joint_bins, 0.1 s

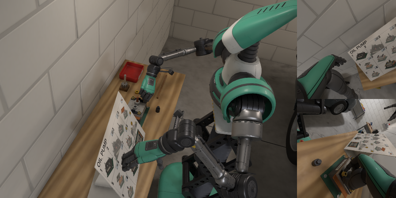R joints 25 53 -41 113 78 -60 -66, 405 -133 86, 30 3 -95, -11 99 -1, 3, tips 11 34 123, 16 59 124, 7 44 66, -10 41 58, -22 40 52. L joints 2 57 41 118 66 -101 4, 373 465 342, 0 0 -100, -100 0 0, 96, tips 15 12 123, 21 -106 124, 4 -106 125, -13 -107 122, -28 -104 102. Torso joints 369. Base. Camera 390 1023 1132, 0 -74 -67, -99 -9 11

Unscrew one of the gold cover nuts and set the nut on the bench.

121 127 130 137 98 130 168 6 129 129 128 128 128 128 128 128 131 128 128 131 128 128 130 128 128 128 128 128 128 128 255 128 128 128 128 128 128 128 128 128 128 128 128 128 128 128 128 128 128 128
